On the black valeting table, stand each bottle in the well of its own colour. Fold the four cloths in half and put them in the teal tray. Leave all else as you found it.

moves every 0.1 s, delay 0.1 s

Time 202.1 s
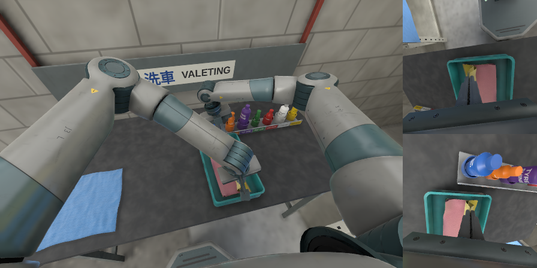C548 R529648373533594494593469520002e584565348 L541649317527594521407531479002e451547325 E488548

R482516495501500497500 L483516495501500497500
R482516495501500497500 L483517495501500497500
R482516495501500497500 L483517495501500496500
R483516496501500496500 L483516495501500496500e477520499
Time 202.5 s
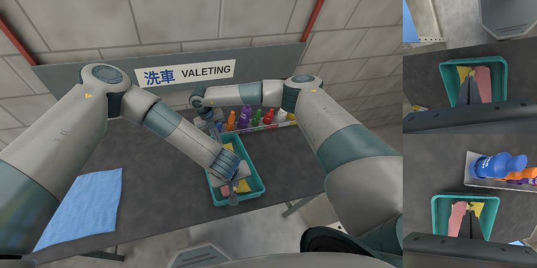C548 R523653371537593494591465520002e576568349 L536653316530593522408535479002e445552326 E488548

R484516496501500496500 L483516495501500496500
R485514496 L485514495
R488512496501500498500 L487513496500500497500e477525496
R490509497501500498500 L490509497e477524496
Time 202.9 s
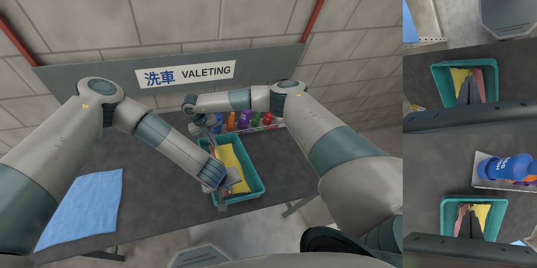C548 R518660370541591495590461520002e568572349 L531660315534591523410539480002e438560326 E488548

R493506498 L493506497500500498500e479525495
R495503498 L495503498e487517496
Le493508498
L499500499
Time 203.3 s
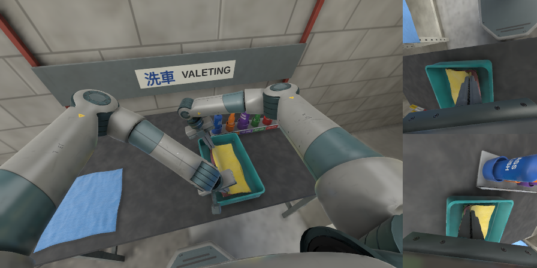C548 R516662370542591495589459519002e564574349 L528662314536591522411540480002e431567324 E488548

R500499499
hold
hold
R500499499500500500522 L500499499501500500522
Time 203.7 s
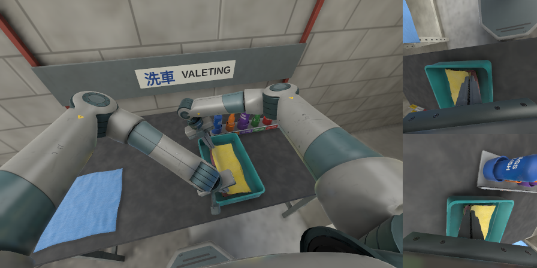C548 R515662370542591496589459519002e564574349 L528663314536591523411541480002e431567324 E488548

hold
hold
hold
R499498499 L499499499
R498496499 L498496499
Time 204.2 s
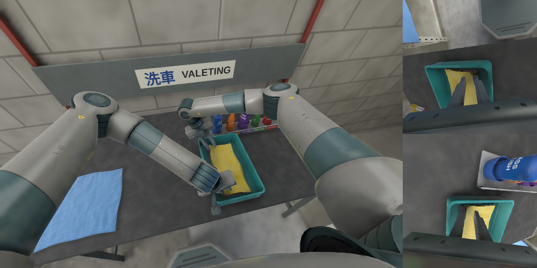C548 R516662370542591495589460519024e564574349 L528663314536590523411541480024e431567324 E488548

R496492498499499500500 L496493498
R494487497 L493487498
R491481497 L491481497500501501500
R488474496500500501500 L488474496499501502500e491472502
